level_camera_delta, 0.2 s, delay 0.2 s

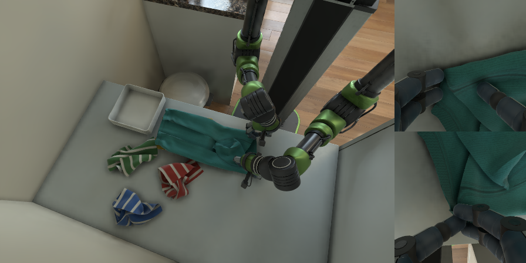R 188 771 292, -12 99 3, -97 -12 21, 0, tips 0 -3 141, 12 2 143, -12 7 144. L 151 811 170, -1 99 11, -85 -7 53, 36, tips 0 27 145, 12 -26 147, -12 -26 146. Base. Camera 831, -5 93 37, 100 5 0

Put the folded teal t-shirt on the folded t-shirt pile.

R500500500t500517490i500488493m500483492 L501504500500501500499t500500500i500500500m500500501 B500500500
